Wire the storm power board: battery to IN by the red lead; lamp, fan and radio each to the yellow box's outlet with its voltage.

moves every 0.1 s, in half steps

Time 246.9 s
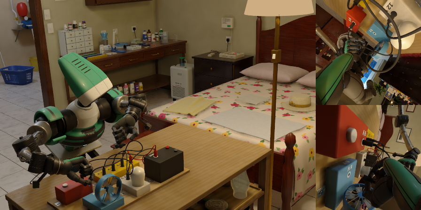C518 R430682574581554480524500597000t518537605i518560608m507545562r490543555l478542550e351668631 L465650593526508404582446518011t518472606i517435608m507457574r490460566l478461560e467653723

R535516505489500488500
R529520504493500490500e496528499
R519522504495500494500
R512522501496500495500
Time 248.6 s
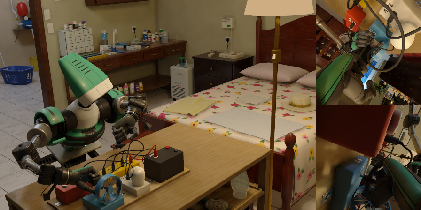C518 R438692575586545476524505597000t518537605i518560608m507545562r490543555l478542550e350676631 L465650593526508404582446519011t518472606i517435608m507457574r490460566l478461560e467654723

hold
R496506499t501510495i502490495m500500501r500500501
R493506500t502512494i503488494
R489504502t502513492i503486492
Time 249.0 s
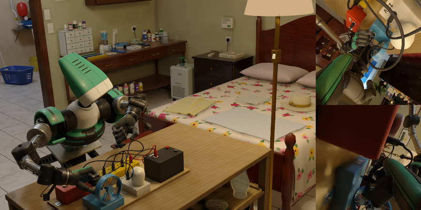C518 R437692575586545476524505597000t518538605i519560608m507545562r490543556l478542551e349677631 L465650594527507404582446519011t518472606i517435608m507457574r490460566l478461560e467654723

R489504502t503515491i503484490e493510500
R488504499t502516491i501482489e494510501
R488504499t502517490i502481488
R490504500
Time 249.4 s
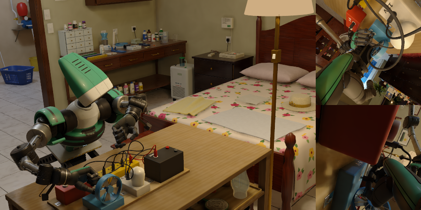C518 R436692576586545476524505597000t517539605i519561608m507545563r490543556l478542551e347678631 L465651594527508404582446519011t518472606i517435608m507457574r490460566l478461560e467654723

Ri503481488
hold
hold
hold
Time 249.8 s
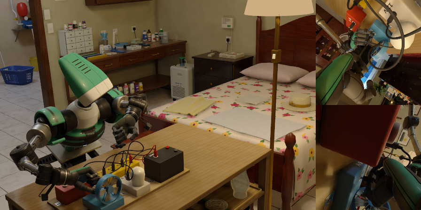C518 R436693576586545476524505597000t516539605i518561608m507545563r490543556l478542551e347678631 L465651594526508404582446519011t518472606i517435608m507457574r490460566l478461560e467654723

hold
R497506493
R498510489
hold
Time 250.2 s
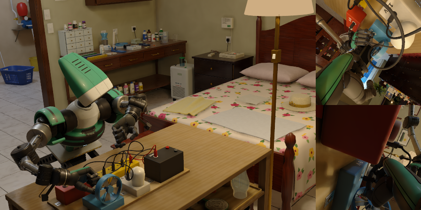C518 R436693575586545476524505597000t516539605i518561608m507545563r490543556l478542551e348678631 L465650594526507404582446519011t518472606i517435608m507457574r490460566l478461560e467653723

hold
hold
hold
R497512490
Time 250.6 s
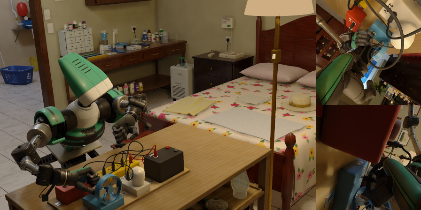C518 R436693575586545476524505597000t517539604i518561608m507545563r490543556l478542551e349678631 L465650594526507404582446519011t518472606i517435608m507457574r490460566l478461560e467654723

R498514489
R496516488
R495518489
hold
